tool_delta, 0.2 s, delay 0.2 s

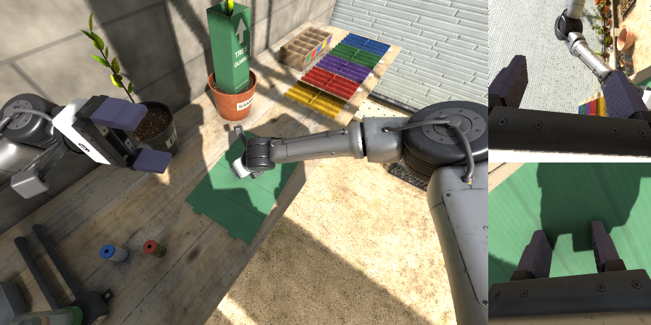R -3 557 345, -25 90 35, 81 0 59, 50. L -141 226 182, 98 0 -21, 0 100 0, 94. Base. Head -3 57. Camera 579, 0 84 55, 100 0 0

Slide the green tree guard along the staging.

R457511485499499501501 L501500501500500500500 B500500500 E500500
